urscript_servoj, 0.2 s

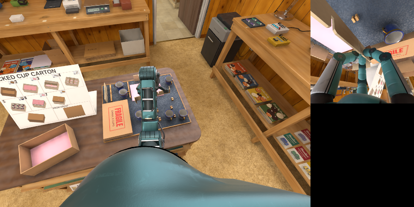R joints 11 28 102 -9 -98 -130, 566 -53 115, 17 35 -92, -56 81 21, 1, tips 0 -8 152, 10 6 153, -7 4 152. Torso joints 567. Base. Camera 99 -16 729, 54 -13 -83, -23 -97 0
servoj([0.1885, 0.4958, 1.7816, -0.1538, -1.7148, -2.2720])
rq_move(253)
set_thumb([0.000, -0.008, 0.152])
set_index([0.010, 0.006, 0.153])
set_middle([-0.007, 0.004, 0.152])
set_torso([0.567])
set_base([0.000, 0.000, 0.0000])

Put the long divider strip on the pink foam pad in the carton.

servoj([0.0277, 0.4170, 1.9516, -0.3081, -1.6922, -2.1874])
rq_move(255)
set_thumb([0.000, -0.001, 0.148])
set_index([-0.003, -0.001, 0.146])
set_middle([0.003, -0.002, 0.146])
set_base([0.000, 0.000, 0.0001])
